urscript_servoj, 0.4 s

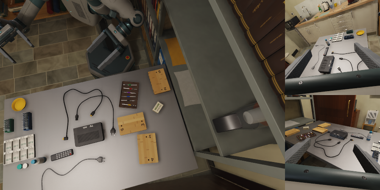R joints 46 29 -19 122 -92 69 -3, 570 -36 269, 25 94 -23, 95 -28 -13, 128. L joints 155 -2 97 132 -96 -103 25, 435 444 416, 87 -36 -34, -45 -86 -25, 128. Torso joints 592. Base. Camera 652 824 1053, -25 -15 -96, -49 87 0
servoj([0.8076, 0.5070, -0.3338, 2.1286, -1.6093, 1.2013, -0.0598]) # right
rq_move(0) # right
servoj([2.7014, -0.0281, 1.7013, 2.2979, -1.6696, -1.7936, 0.4336]) # left
rq_move(0) # left
set_torso([0.592])
set_base([0.000, 0.000, 0.0000])

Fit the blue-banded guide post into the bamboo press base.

servoj([0.8084, 0.5060, -0.3350, 2.1276, -1.6102, 1.2014, -0.0595]) # right
servoj([2.6956, 0.0433, 1.7453, 2.2405, -1.7315, -1.8230, 0.3135]) # left
set_base([0.000, 0.000, -0.0001])
